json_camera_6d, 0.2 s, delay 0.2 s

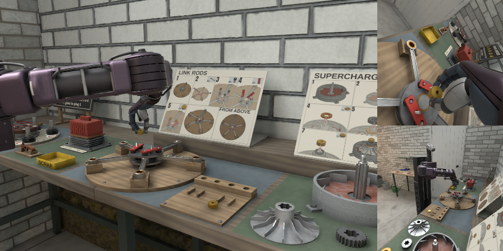R -157 15 1055, 13 92 36, -85 -9 52, 18, tips 12 23 104, 20 54 105, 6 53 105, -9 36 47, -18 35 43. Base. Camera 384, -1 -98 -22
{"arm": {"position": [-0.157, 0.015, 1.055], "rotation": [-0.513, 0.374, -0.773, -0.849, -0.089, 0.521], "gripper": 0.018, "thumb": [0.012, 0.023, 0.104], "index": [0.020, 0.054, 0.105], "middle": [0.006, 0.053, 0.105], "ring": [-0.009, 0.036, 0.047], "little": [-0.018, 0.035, 0.043]}, "base": [0.000, 0.000, 0.000]}

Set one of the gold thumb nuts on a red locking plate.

{"arm": {"position": [-0.182, 0.035, 1.103], "rotation": [-0.343, 0.207, -0.916, -0.939, -0.066, 0.337], "gripper": 0.003, "thumb": [0.014, 0.034, 0.102], "index": [0.019, 0.049, 0.104], "middle": [0.005, 0.049, 0.103], "ring": [-0.009, 0.035, 0.047], "little": [-0.018, 0.034, 0.043]}, "base": [0.000, 0.000, 0.000]}
